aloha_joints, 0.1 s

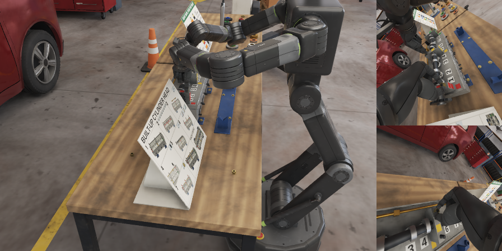R joints 56 17 -60 95 18 -113 90, 516 -102 191, 0 1 -100, 76 -65 0, 1, tips 14 35 124, 16 58 124, 7 45 62, -10 43 56, -22 42 50. L joints 84 43 -96 98 103 -48 -33, 451 92 191, 0 0 -100, -17 99 0, 1, tips 16 -35 124, 16 -58 126, 6 -45 63, -10 -43 56, -22 -42 51. Torso joints 386. Base. Camera 200 1379 860, 16 -82 -55, -98 -18 -1
[1.460, 0.753, -1.668, 1.716, 1.797, -0.836, -0.576, 0.01, 0.016, -0.035, 0.124, 0.016, -0.058, 0.126, 0.006, -0.045, 0.063, -0.010, -0.043, 0.056, -0.022, -0.042, 0.051, 0.980, 0.288, -1.040, 1.653, 0.315, -1.973, 1.562, 0.01, 0.014, 0.035, 0.124, 0.016, 0.058, 0.124, 0.007, 0.045, 0.062, -0.010, 0.043, 0.056, -0.022, 0.042, 0.050, 0.386, 0.000, 0.000, 0.000]

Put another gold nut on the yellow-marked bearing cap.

[1.410, 0.700, -1.590, 1.603, 1.940, -1.001, -0.916, 0.00, 0.017, -0.051, 0.118, 0.019, -0.040, 0.119, 0.006, -0.045, 0.063, -0.010, -0.043, 0.056, -0.021, -0.041, 0.052, 1.163, 0.284, -1.267, 1.550, 0.563, -2.017, 1.934, 0.00, 0.017, 0.052, 0.118, 0.018, 0.044, 0.119, 0.007, 0.045, 0.062, -0.010, 0.043, 0.055, -0.021, 0.042, 0.050, 0.388, 0.000, 0.000, 0.000]
